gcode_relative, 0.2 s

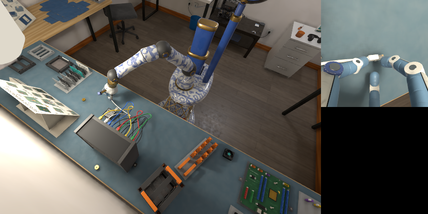R 482 -438 43, 6 -31 -95, -75 -64 16, 24, tips 0 -21 147, 17 10 146, -17 10 146. Base. Camera 919 126 953, -49 -18 -85, -44 89 7

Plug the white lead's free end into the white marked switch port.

G91 G1 X0.1 Y1.0 Z-1.8 A-1.4 B-0.2 C-8.5 S24.7
